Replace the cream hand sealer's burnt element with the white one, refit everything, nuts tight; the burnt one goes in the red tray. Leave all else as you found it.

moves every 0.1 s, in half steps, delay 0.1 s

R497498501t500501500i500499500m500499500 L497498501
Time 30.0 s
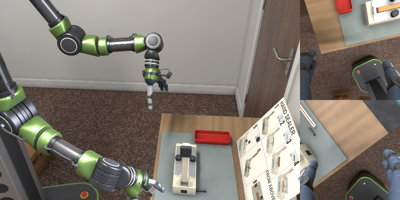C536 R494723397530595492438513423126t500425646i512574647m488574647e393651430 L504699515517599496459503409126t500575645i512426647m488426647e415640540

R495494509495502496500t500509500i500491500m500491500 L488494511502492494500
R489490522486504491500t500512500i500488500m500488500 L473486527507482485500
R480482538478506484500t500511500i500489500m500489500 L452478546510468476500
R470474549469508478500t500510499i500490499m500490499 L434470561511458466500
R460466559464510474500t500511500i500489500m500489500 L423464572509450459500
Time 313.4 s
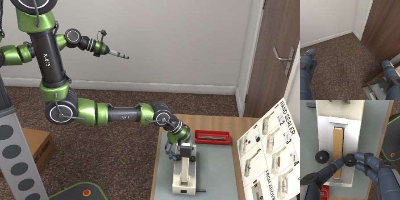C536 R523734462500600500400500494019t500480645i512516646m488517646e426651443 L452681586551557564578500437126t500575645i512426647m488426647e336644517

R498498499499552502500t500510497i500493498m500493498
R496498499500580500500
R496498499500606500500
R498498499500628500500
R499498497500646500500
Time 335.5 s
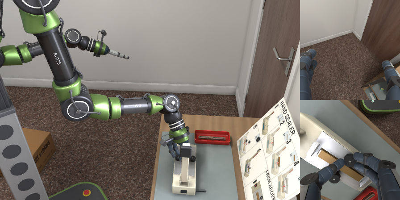C536 R523734462500600502450498586017t500481644i512515645m488515645e438651447 L452681586551557564578500437126t500575645i512426647m488426647e336644517

R496498499497660501500
R496498499497646503500
R496498499497604503500
R496498499499558504500
hold
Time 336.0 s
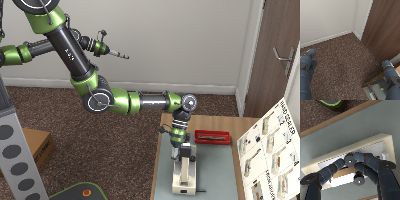C536 R523734462501600500549500587017t500481644i512515646m488516645e455647452 L452681586551557564578500437126t500575645i512426647m488426647e336643517

hold
hold
hold
R496498499500496500500t500506498i500496499m500495499
R498500499500486500500t500501500i500499500m500499500
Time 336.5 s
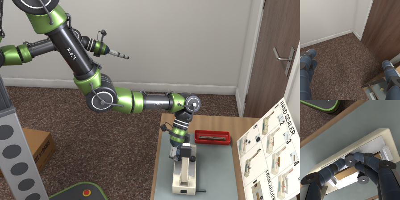C536 R523734462500600500554500584017t500482644i512516646m488516646e456647452 L452681586551557564578500437126t500575645i512426647m488426647e336643517

R498500499500444500500t500499500i500501500m500501500
R498500499500400500500t500498500i500502500m500502500
R498500499500364500500
R500498500500346500500
R500498500499340497500
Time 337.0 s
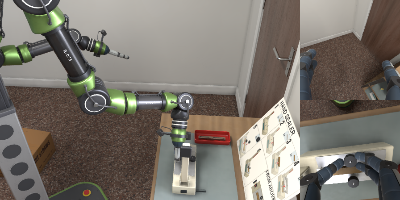C536 R523734462499600501495499600022t500479645i512518646m488519646e446649451 L452681586551557564578500437126t500575645i512426647m488426647e336643517

R500496500499338497500
R500496500499338497500
R500496500499340496500
R500496500499356496500
R500496500500372494500
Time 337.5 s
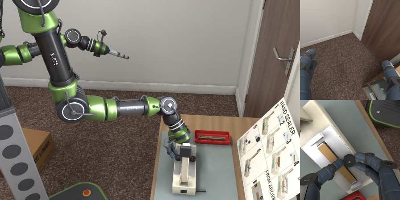C536 R523734462497600500410498543023t500478645i512518646m488519646e430651444 L452681586551557564578500437126t500575645i512426647m488426647e336644517

R502496501502390494500t500502499
R503498499502420494500t500503499
hold
R502498501t500503499
hold
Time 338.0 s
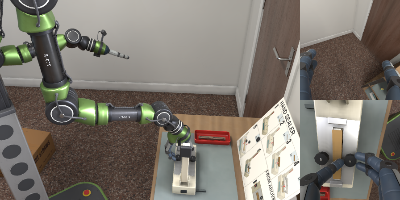C536 R523734462500600500400500494022t500480644i512518646m488519646e426651443 L452681586551557564578500437126t500575645i512426647m488426647e336644517

Rt500502500
R498498499
hold
Rt500498501i500498500m500498500
R498500499500502500500t500501500
R498500499500504500500t500505499i500495499m500495499
R498500499500508500500t500510496i500492497m500492497
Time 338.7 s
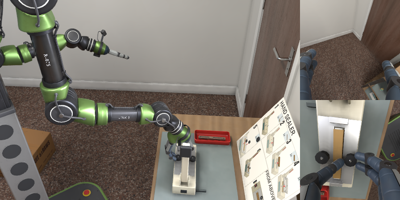C536 R523734462500600500400500494020t500480645i512517646m488517646e426651443 L452681586551557564578500437126t500575645i512426647m488426647e336644517

R498498499500516500500
R496500499499542502500t500510497i500492498m500492498
R496500499500572500500
R498500499500598500500
R498500499500622500500i500494498
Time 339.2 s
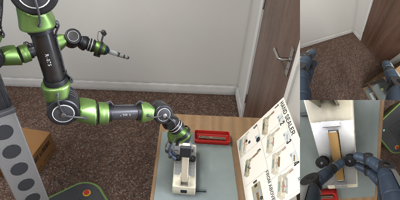C536 R523734462499600500403499525017t500481644i512515646m488515646e428651443 L452681586551557564578500437126t500575645i512426647m488426647e336643517

R498500499500642500500
R499500497498654499500
R499500497498658499500
R498500499496660499500
R496500499497660501500
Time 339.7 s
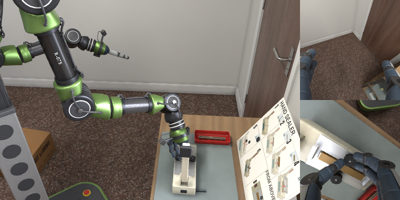C536 R523734462501600501467499594017t500481644i512515646m488516646e441650448 L452681586551557564578500437126t500575645i512426647m488426647e336644517

R496500499497660501500
R496500499499650504500
R496498499499608504500
R496498499499562504500
hold
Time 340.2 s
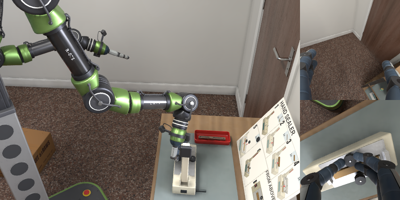C536 R523734462501600500551500586016t500482644i512515646m488516646e455647452 L452681586551557564578500437126t500575645i512426647m488426647e336644517

hold
hold
hold
R498500499500496500500t500504499i500497499m500495498
R498502499500486500500t500501500i500499500m500498500
R498502499500444500500t500499500i500501500m500501500
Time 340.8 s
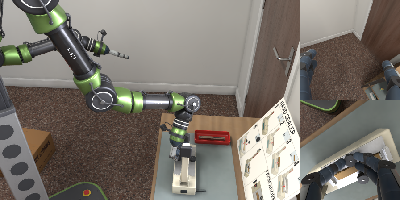C536 R523734462500600499553500585016t500483644i512516646m488517647e455647452 L452681586551557564578500437126t500575645i512426647m488426647e336643517

R500502500502400501500t500498500i500502500m500502500
R500502500500362500500t500497500i500502500m500503500
R501500498500344500500t500498500
R500498500499338497500
R499496497499336497500
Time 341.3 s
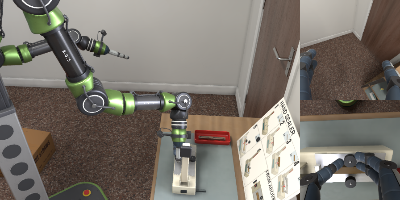C536 R523734462499600501484499599023t500479645i512518646m488520647e443650449 L452681586551557564578500437126t500575645i512426647m488426647e336644517

R498496499499338497500
R501496498499344496500
R503496499497384495500
R503496499498430493500t500502500
Rt500502499
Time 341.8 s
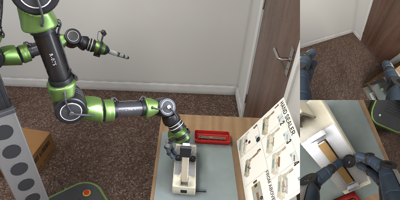C536 R523734462498600500409499542024t500478645i512518647m488520647e429651444 L452681586551557564578500437126t500575645i512426647m488426647e336644517

hold
hold
hold
Rt500498501i500499500m500499500
R498500499t500502502i500496500m500494500
R498502499502502501500
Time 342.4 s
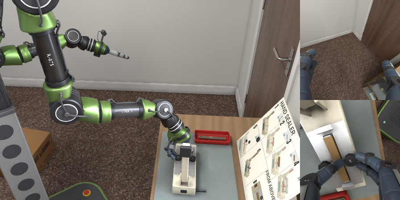C536 R523734462500600499406501534023t500479644i512518647m488520647e428651444 L452681586551557564578500437126t500575645i512426647m488426647e336644517

Rt500503501
R498502499500506500500t500505498i500496498m500496498
R498502499500520500500t500516493i500487495m500488495
R498502499500538500500t500525487i500480491m500480491
R498500499500552500500t500527486i500479490m500478490
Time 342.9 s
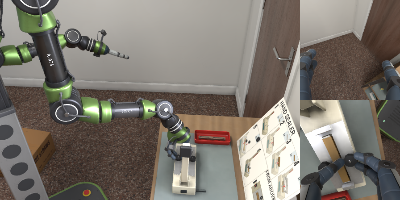C536 R523734462500600500408500539017t500481645i512515646m488516646e429651444 L452681586551557564578500437126t500575645i512426647m488426647e336644517

R498500499500558500500i500478491m500477490
R498500499500556500500t500524488
R498504499500552500500t500518491i500480491
R498504499500548500500t500519491
R501504498501546503500
